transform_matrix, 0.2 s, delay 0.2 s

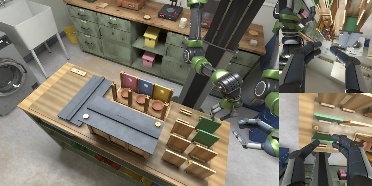R 475 192 234, 19 -4 -98, 42 -90 11, 31, tips 0 -24 145, 12 25 147, -12 24 147. L 635 237 423, -29 -76 -58, 95 -18 -25, 21, tips 0 20 146, 12 -18 146, -12 -19 146. Base. Camera 1060 54 936, -53 -33 -78, -56 82 4
right matrix: 0.887 0.422 0.185 0.475 0.436 -0.899 -0.038 0.192 0.151 0.114 -0.982 0.234; gripper: 0.031; thumb: 0.000 -0.024 0.145; index: 0.012 0.025 0.147; middle: -0.012 0.024 0.147
left matrix: -0.085 0.952 -0.295 0.635 0.626 -0.179 -0.759 0.237 -0.775 -0.249 -0.580 0.423; gripper: 0.021; thumb: 0.000 0.020 0.146; index: 0.012 -0.018 0.146; middle: -0.012 -0.019 0.146
base: 0.000 0.000 0.000

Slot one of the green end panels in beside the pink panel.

right matrix: 0.686 0.638 0.348 0.488 0.677 -0.736 0.015 0.195 0.266 0.226 -0.937 0.234; gripper: 0.020; thumb: 0.000 -0.016 0.144; index: 0.012 0.017 0.145; middle: -0.012 0.017 0.145
left matrix: -0.085 0.952 -0.295 0.635 0.626 -0.179 -0.759 0.235 -0.775 -0.249 -0.581 0.423; index: 0.012 -0.019 0.146; middle: -0.012 -0.019 0.147
